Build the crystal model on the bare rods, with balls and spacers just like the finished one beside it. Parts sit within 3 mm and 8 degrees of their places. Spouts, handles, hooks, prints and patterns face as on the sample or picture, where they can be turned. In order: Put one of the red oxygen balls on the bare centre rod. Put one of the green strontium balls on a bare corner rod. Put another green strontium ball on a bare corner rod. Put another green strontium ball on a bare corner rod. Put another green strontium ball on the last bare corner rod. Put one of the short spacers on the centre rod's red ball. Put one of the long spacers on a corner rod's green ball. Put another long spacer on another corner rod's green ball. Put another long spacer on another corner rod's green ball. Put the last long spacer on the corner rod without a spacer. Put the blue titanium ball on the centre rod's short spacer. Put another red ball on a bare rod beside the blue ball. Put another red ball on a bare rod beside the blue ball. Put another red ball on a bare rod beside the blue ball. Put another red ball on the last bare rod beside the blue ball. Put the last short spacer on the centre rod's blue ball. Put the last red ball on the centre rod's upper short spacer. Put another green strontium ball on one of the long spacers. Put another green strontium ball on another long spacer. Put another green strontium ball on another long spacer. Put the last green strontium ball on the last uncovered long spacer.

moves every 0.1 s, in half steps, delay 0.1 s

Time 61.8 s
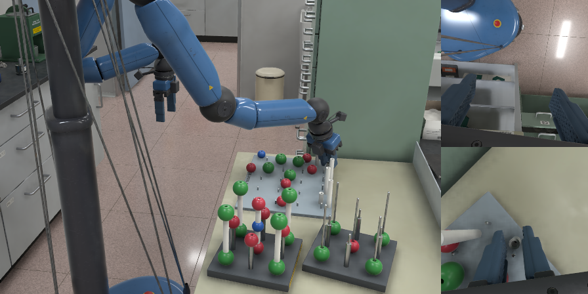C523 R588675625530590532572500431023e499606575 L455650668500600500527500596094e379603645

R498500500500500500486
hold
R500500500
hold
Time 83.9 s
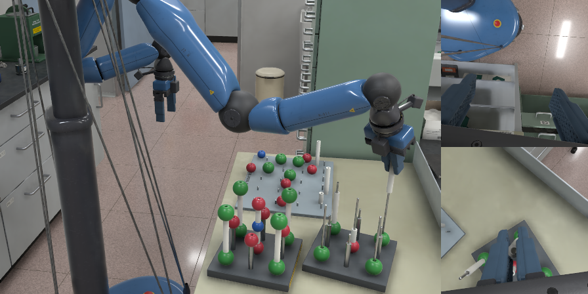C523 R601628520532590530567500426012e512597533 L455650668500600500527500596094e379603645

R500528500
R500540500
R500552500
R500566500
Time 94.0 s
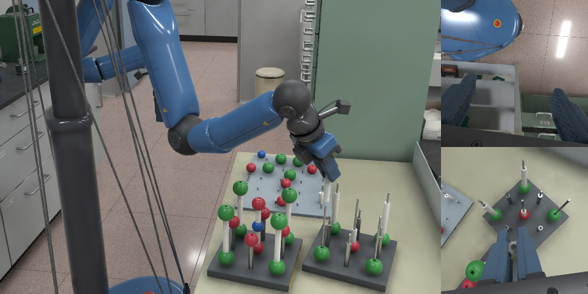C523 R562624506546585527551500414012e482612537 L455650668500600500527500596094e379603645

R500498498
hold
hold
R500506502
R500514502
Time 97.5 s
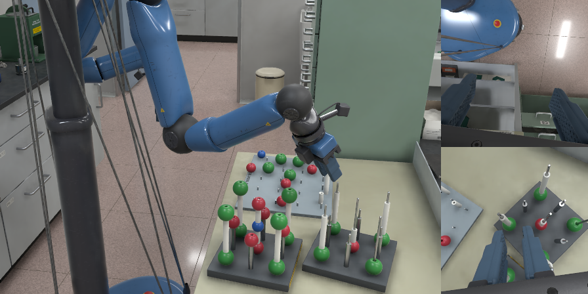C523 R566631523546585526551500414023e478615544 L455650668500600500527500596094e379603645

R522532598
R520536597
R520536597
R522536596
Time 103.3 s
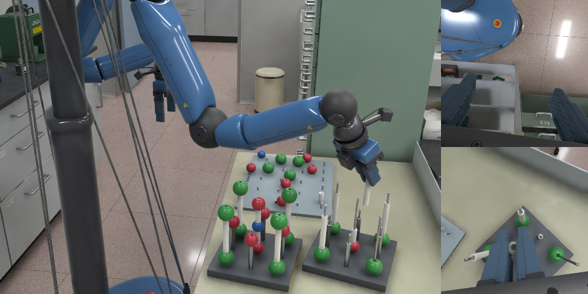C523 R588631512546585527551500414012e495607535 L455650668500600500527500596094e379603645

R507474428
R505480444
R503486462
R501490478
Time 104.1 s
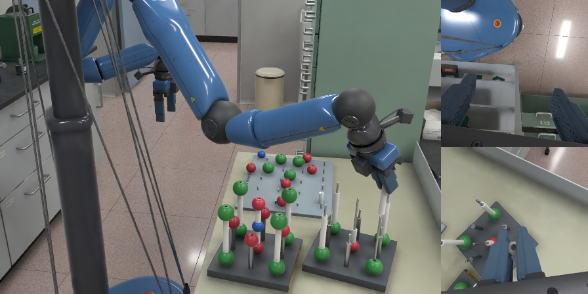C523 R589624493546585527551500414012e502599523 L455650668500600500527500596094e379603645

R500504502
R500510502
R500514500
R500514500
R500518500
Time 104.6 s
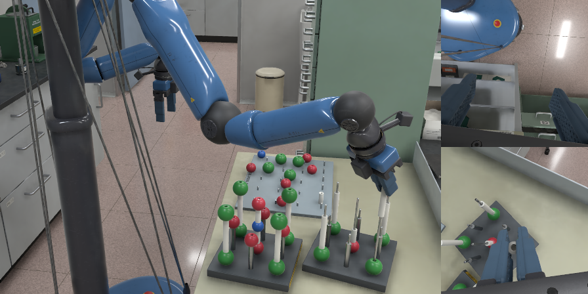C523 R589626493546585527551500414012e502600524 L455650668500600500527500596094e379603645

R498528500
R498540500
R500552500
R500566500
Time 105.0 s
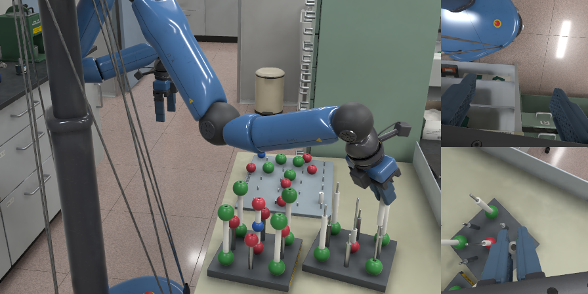C523 R589633493546585527551500414012e500601524 L455650668500600500527500596094e379603645

R500574500
R500570500
R500556500
R500540500
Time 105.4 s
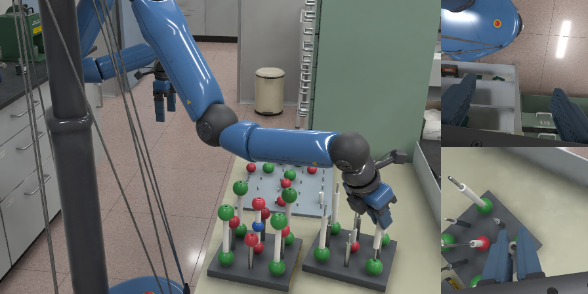C523 R589648493546585527551500414012e499602525 L455650668500600500527500596094e379603645

R500526500500500500511
R500512502
R500504500
hold
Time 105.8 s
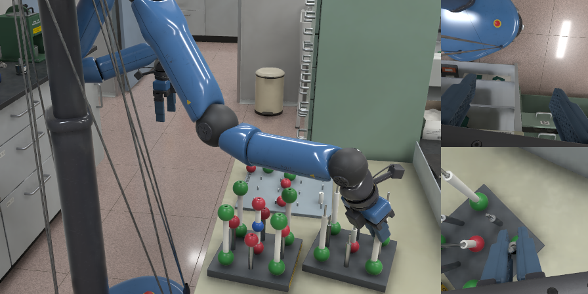C523 R589654493546585527551500414012e499602526 L455650668500600500527500596094e379603645

hold
hold
R500486500
R500470500
R500446500
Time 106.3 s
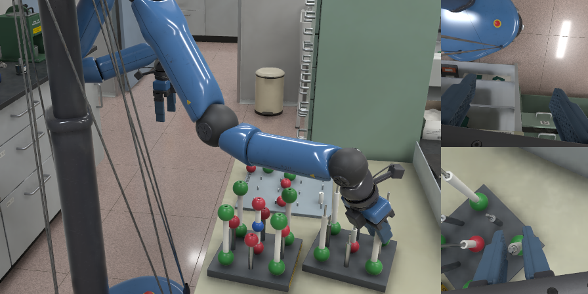C523 R589654493546585527551500414023e499602526 L455650668500600500527500596094e379603645

R499426504
R495418511500498500500
R492422525500494502500
R485438546500492502500
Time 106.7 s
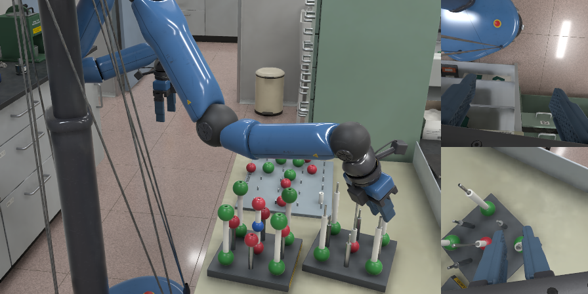C523 R589639494546585527551500414023e499602526 L455650668500600500527500596094e379603645

R478460567500492500500
R471484586500490500500
R469504597500488502500
R468516601500488502500
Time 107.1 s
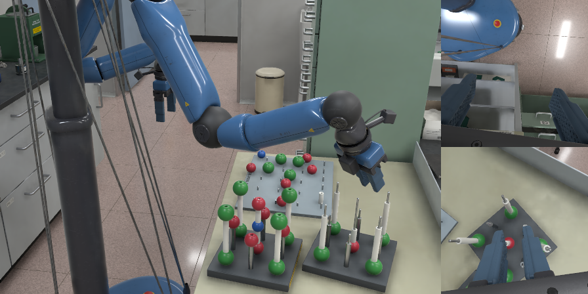C523 R584629508543585529557499418023e496606532 L455650668500600500527500596094e379603645

R468524601500486502500
R466528599500486502500
R467530597500486502500
R469530597500486502500
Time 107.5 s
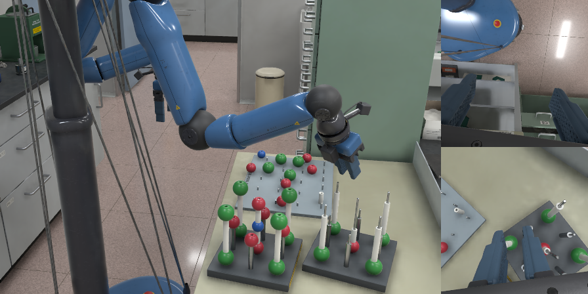C523 R577634530539586532564499424023e487612543 L455650668500600500527500596094e379603645

R469528597500484502500
R467528597500484502500
R467528597500486502500
R469528597500484500500
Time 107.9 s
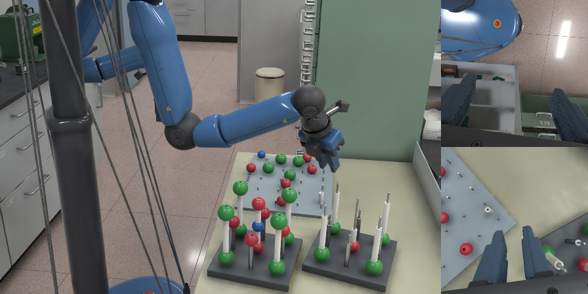C523 R570641552534587535573499432023e477616551 L455650668500600500527500596094e379603645

R469528597500484500500
R467528597500484502500
R467528597500484502514
R469528597500484502500
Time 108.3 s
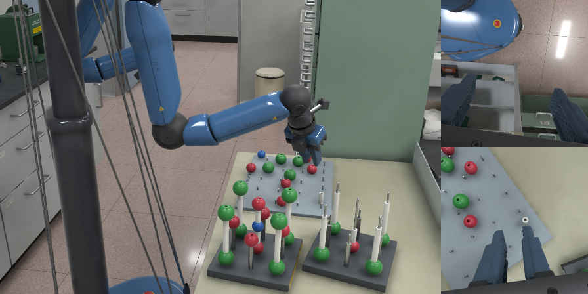C523 R563647574529588538580499441023e469617556 L455650668500600500527500596094e379603645

R467528597500486502500
R467528597500486500500
R469528597500484500500
R469528595500486502500
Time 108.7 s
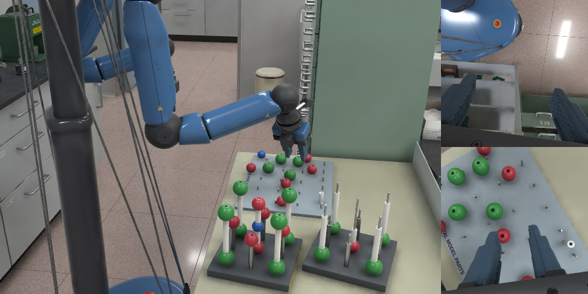C523 R555654596524588540587499450037e464618558 L455650668500600500527500596094e379603645

R467528597500486502500
R469528597500486500500
R469528597500488500500
R469526595500488502500
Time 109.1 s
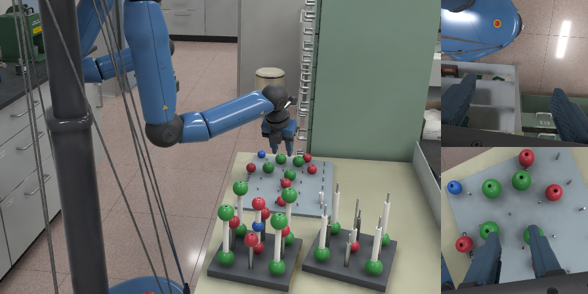C523 R548660617518589541592500460037e465617560 L455650668500600500527500596094e379603645

R469526595500488502500
R470526593500488500500
R472524590500490500500
R478520577500494500500
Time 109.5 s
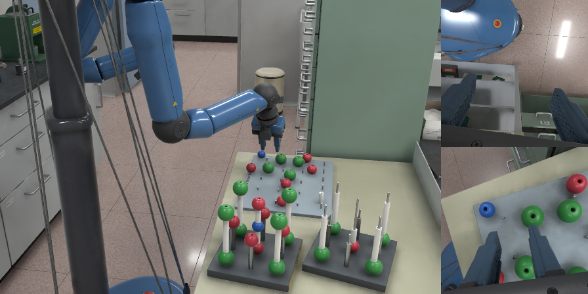C523 R541667638514590542595500469037e469617565 L455650668500600500527500596094e379603645

R482516559500496500500
R486510540500496500500
R493506523
R498502510
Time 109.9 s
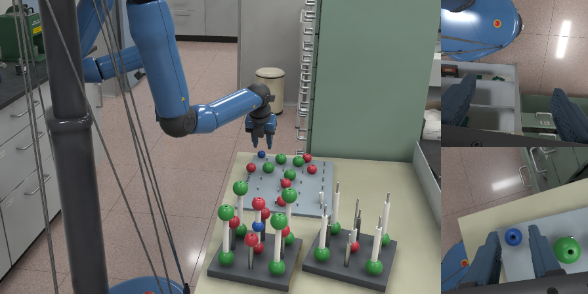C523 R537670652512590542596500473037e473615571 L455650668500600500527500596094e379603645

hold
hold
hold
R500500500
R500502500
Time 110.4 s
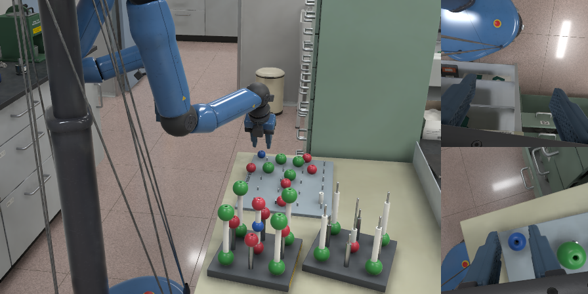C523 R536671654512590542596500473037e473615572 L455650668500600500527500596094e379603645

R500512500
R500522498
R500530498
R500534500
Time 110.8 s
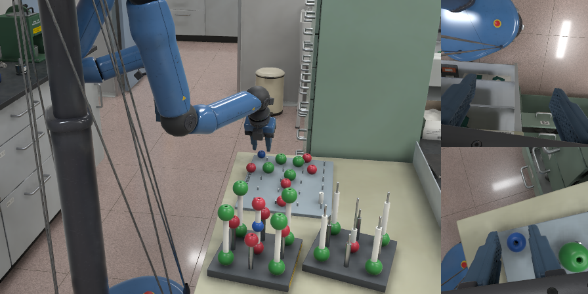C523 R536674653512590542596500473037e473615572 L455650668500600500527500596094e379603645

R500526500
R500512500
R500504500
hold
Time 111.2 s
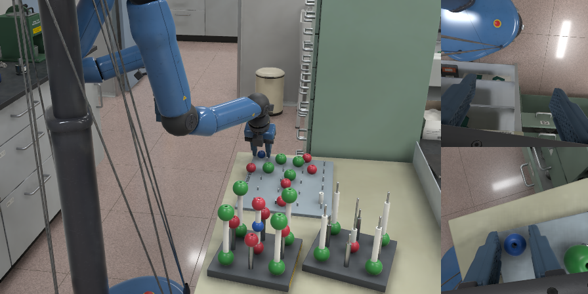C523 R537679654512590542596500473037e474615572 L455650668500600500527500596094e379603645

hold
R500498500500500500484
hold
R500500500
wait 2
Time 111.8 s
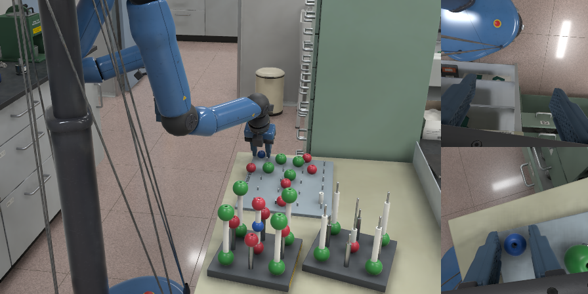C523 R536679654512590542596500473030e474615572 L455650668500600500527500596094e379603645

hold
hold
R500500500500500500494
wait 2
R500488498
R501474494
R508466475
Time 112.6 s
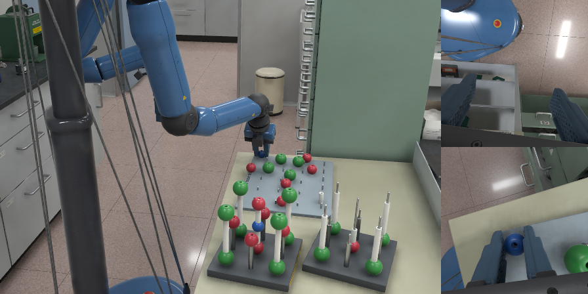C523 R537678653512590542596500473025e474615572 L455650668500600500527500596094e379603645

R516462450
R522462425
R528464410
R531468405500502500500
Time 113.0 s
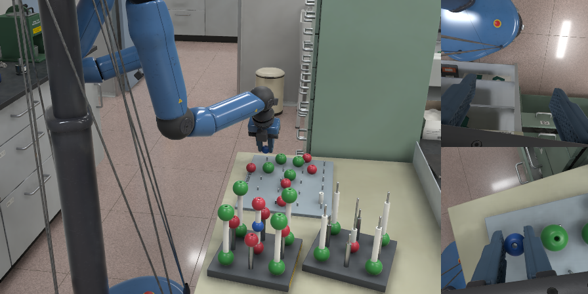C523 R540670643512590542596500473025e471616567 L455650668500600500527500596094e379603645

R531468403
R531466403500502500500
R529468402500504500500
R531468403
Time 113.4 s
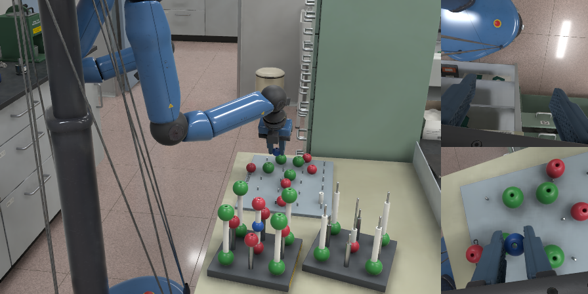C523 R546662621513589543596500472025e467617561 L455650668500600500527500596094e379603645

R531468403500504500500
R532466401500506500500
R532466401502506499500
R533466403502506499500
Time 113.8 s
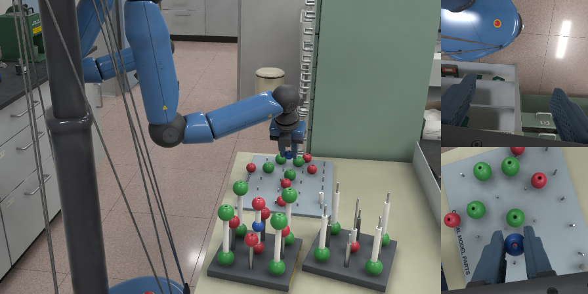C523 R553655600514589543595500468025e468617558 L455650668500600500527500596094e379603645

R533468403502508499500
R533466403502508499500
R531468403504508499500
R534466401504510499500
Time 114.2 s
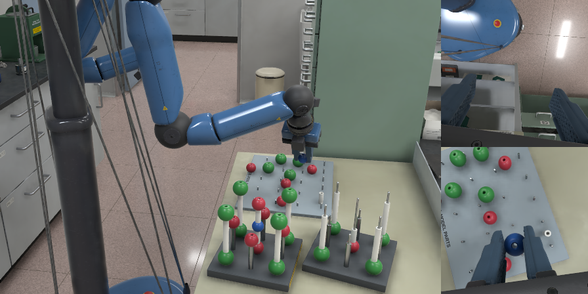C523 R560648578518588545593500463025e472617556 L455650668500600500527500596094e379603645

R532466401504510499500
R531468403503508497500
R531468403503508497500
R531466403502506499500
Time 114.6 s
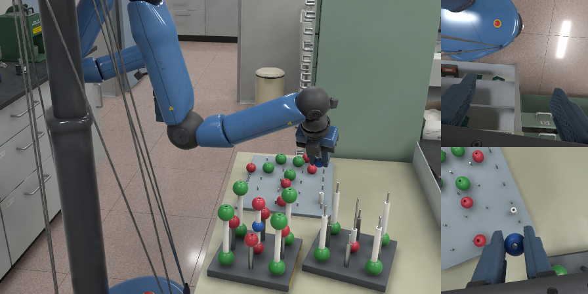C523 R567640556522586547590500457025e481615550 L455650668500600500527500596094e379603645

R531466403500504500500
R531466403
R531470405496498501500
R528480408493492503500
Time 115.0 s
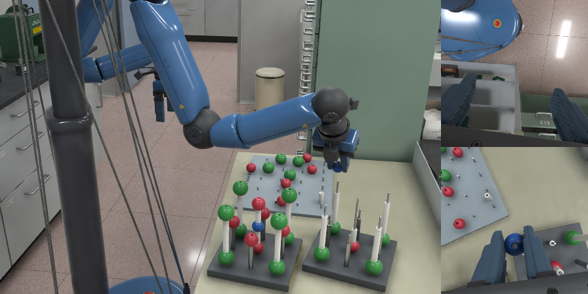C523 R574633534524585547589500454025e492610540 L455650668500600500527500596094e379603645

R526494416493490504500
R520514435491488504500
R512530458489488504500
R505530479491490502500
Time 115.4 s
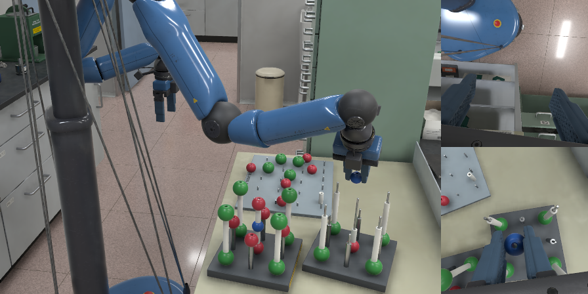C523 R579632516518588544592500461025e503602530 L455650668500600500527500596094e379603645

R502522492494492501500
hold
hold
R500500502
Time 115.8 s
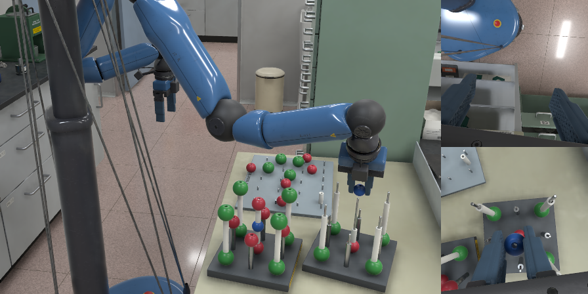C523 R580637513515590541594500467025e504600529 L455650668500600500527500596094e379603645

hold
R500502500
R500508500
R498514501
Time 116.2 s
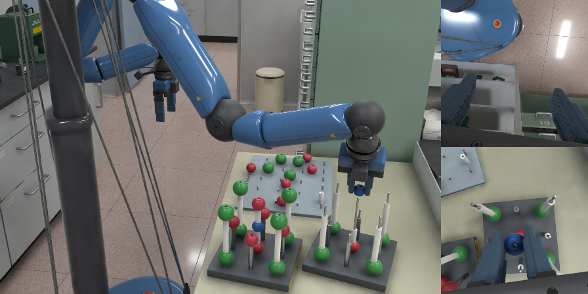C523 R580637513515590541594500467025e504600529 L455650668500600500527500596094e379603645

R498514501
R500512500
R500518498
R500528500
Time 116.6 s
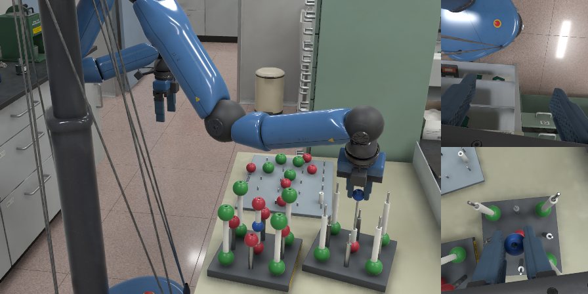C523 R580641513515590541594500466025e504601529 L455650668500600500527500596094e379603645

R500542500
R500554500
R500560500
R500558500
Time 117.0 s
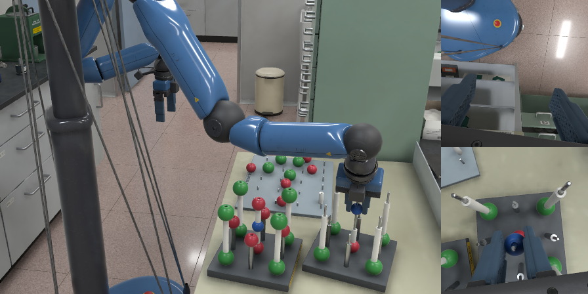C523 R580651513515590541594500467025e503601530 L455650668500600500527500596094e379603645

R500544500
R500528500500500500512
R500514500
hold
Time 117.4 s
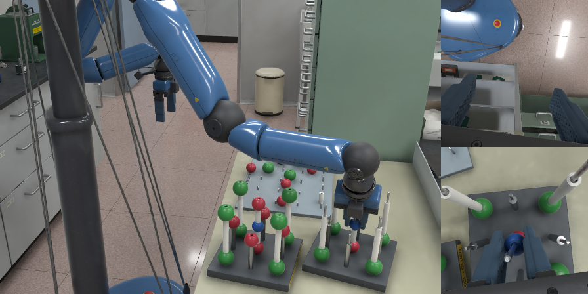C523 R580660513515590542594500467025e503601530 L455650668500600500527500596094e379603645

hold
hold
hold
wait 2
R500488500
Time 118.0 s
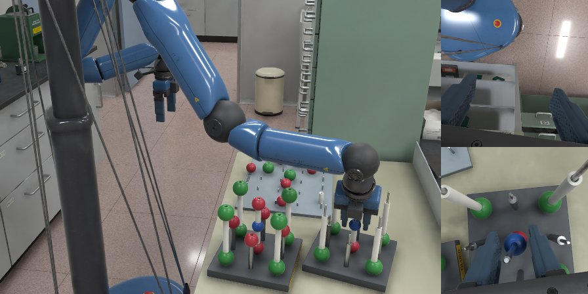C523 R580660513515590542594500467037e503601530 L455650668500600500527500596094e379603645

R500472500
R498448500
R498428501500502500500
R496418509502512500500
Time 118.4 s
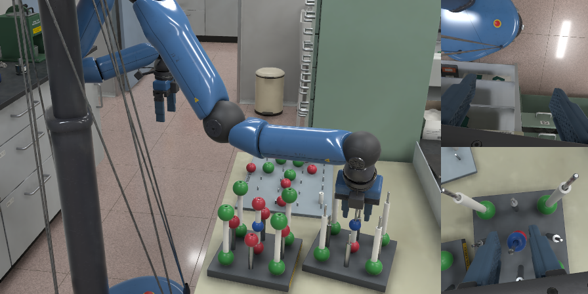C523 R580651513515590541594500466037e503602530 L455650668500600500527500596094e379603645

R489420522504520499500
R476436542505518497500
R465456560505514497500
R455478576506508499500
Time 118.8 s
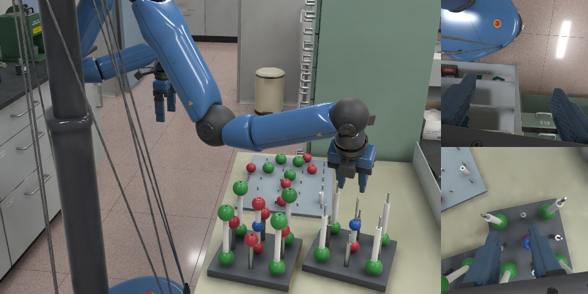C523 R576636519522589541589499455037e498605533 L455650668500600500527500596094e379603645

R449496586506504499500
R448510590504496499500
R446520590502488499504
R446528590502482500500
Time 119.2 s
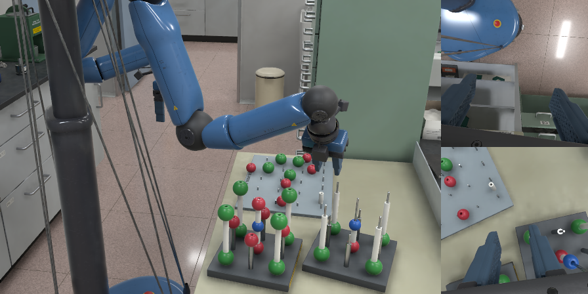C523 R565636538523587543589499455037e486612543 L455650668500600500527500596094e379603645

R448532588502476500500
R450538583500470500500
R453544575500466502500
R460548565498466501500
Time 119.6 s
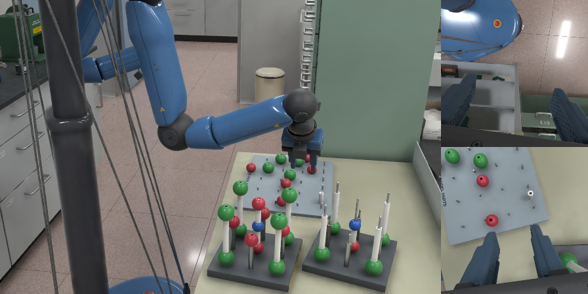C523 R554644557514587547596499473041e474616552 L455650668500600500527500596094e379603645

R464554555498466501500
R473558545498464501500
R480560534498464500500
R484558523496466499500
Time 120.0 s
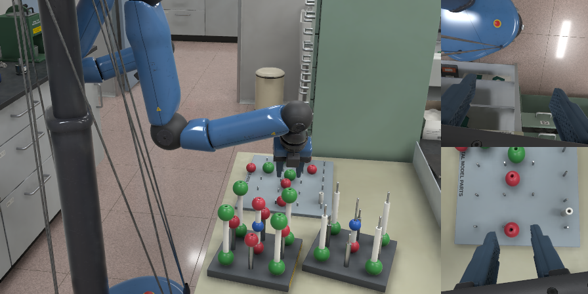C523 R547656569500588547600500500041e469617555 L455650668500600500527500596094e379603645

R488556516496468499500
R494546509496472499500
R497536503498478500500
R498524500498486500500
